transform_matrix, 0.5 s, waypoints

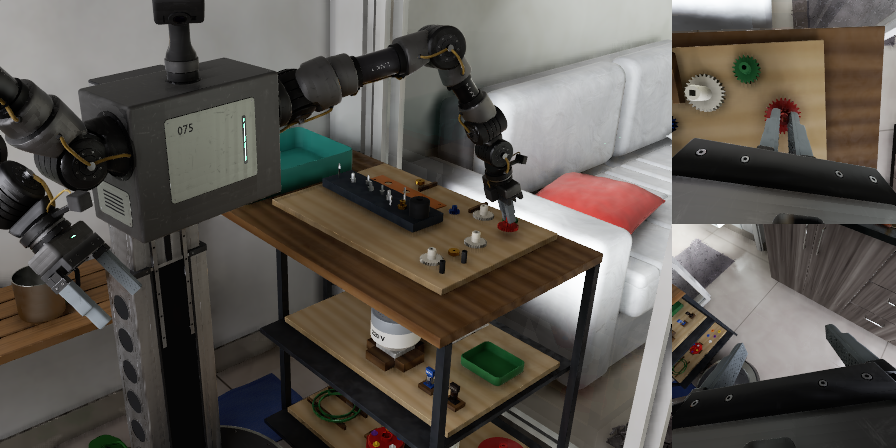R 408 -392 367, 62 34 -71, 60 -78 15, 110. L 339 795 75, 13 30 -94, 92 -39 0, 13. Base. Camera 1281 -852 943, -62 65 -44, 72 69 0
right matrix: 0.506 0.603 0.617 0.408 0.518 -0.784 0.342 -0.392 0.690 0.146 -0.709 0.367; gripper: 0.110
left matrix: 0.370 0.920 0.128 0.339 0.869 -0.392 0.302 0.795 0.328 0.000 -0.945 0.075; gripper: 0.013
base: 0.000 0.000 0.000

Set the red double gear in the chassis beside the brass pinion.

right matrix: 0.505 0.603 0.617 0.408 0.517 -0.784 0.343 -0.393 0.691 0.146 -0.708 0.367
left matrix: 0.223 0.972 0.079 0.222 0.916 -0.237 0.323 0.751 0.333 0.000 -0.943 0.157; gripper: 0.000
